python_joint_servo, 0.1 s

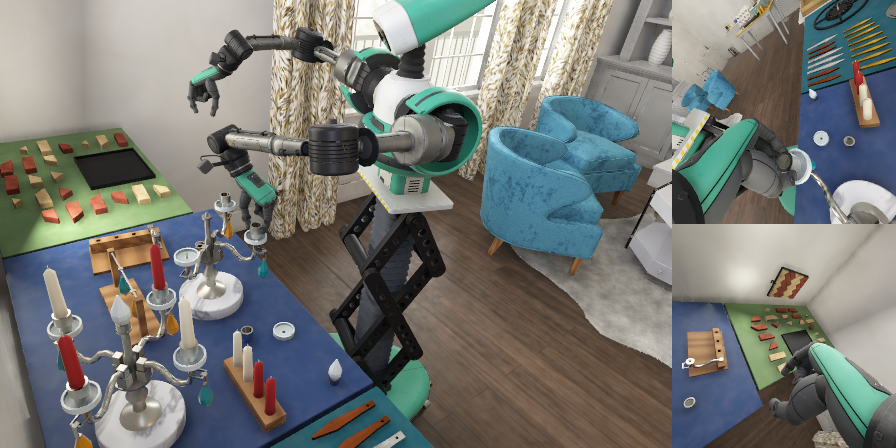R joints 109 67 -98 112 65 -86 80, 498 -302 415, 2 5 -100, 83 -56 -1, 24, tips 15 20 124, 15 74 125, 6 44 74, -10 41 66, -22 40 59. L joints 96 22 -108 85 108 -107 -159, 409 116 264, 4 -2 -100, 76 -65 5, 13, tips 15 -27 124, 15 -65 126, 7 -45 63, -10 -43 56, -22 -41 51. Torso joints 406. Base. Camera 562 1089 891, -29 -80 -52, -95 29 9
right.servo_j([1.907, 1.164, -1.713, 1.961, 1.129, -1.499, 1.396])
right.gripper.move(0.024)
right.move_thumb(0.015, 0.020, 0.124)
right.move_index(0.015, 0.074, 0.125)
right.move_middle(0.006, 0.044, 0.074)
right.move_ring(-0.010, 0.041, 0.066)
right.move_little(-0.022, 0.040, 0.059)
left.servo_j([1.667, 0.390, -1.878, 1.490, 1.880, -1.871, -2.768])
left.gripper.move(0.013)
left.move_thumb(0.015, -0.027, 0.124)
left.move_index(0.015, -0.065, 0.126)
left.move_middle(0.007, -0.045, 0.063)
left.move_ring(-0.010, -0.043, 0.056)
left.move_little(-0.022, -0.041, 0.051)
torso.move(0.406)
base.move(0.000, 0.000, 0.000)

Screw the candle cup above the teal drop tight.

right.servo_j([1.906, 1.163, -1.713, 1.960, 1.129, -1.499, 1.396])
right.move_middle(0.006, 0.044, 0.073)
right.move_little(-0.021, 0.040, 0.059)
left.servo_j([1.662, 0.394, -1.870, 1.477, 1.898, -1.870, -2.731])
left.gripper.move(0.000)
left.move_thumb(0.015, -0.026, 0.124)
left.move_index(0.015, -0.065, 0.127)
left.move_ring(-0.011, -0.042, 0.056)
left.move_little(-0.021, -0.041, 0.052)
